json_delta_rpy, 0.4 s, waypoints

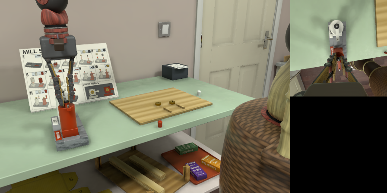R 529 402 1012, 0 -1 -100, -22 -97 1, 15. Camera -176 615 1253, 77 -55 -33, -59 -81 -2

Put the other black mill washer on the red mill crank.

{"arm": {"position": {"x": -0.7, "y": -0.1, "z": 0.0}, "rotation": {"roll": 0.0, "pitch": -0.1, "yaw": 0.0}, "grip": 0.21}}
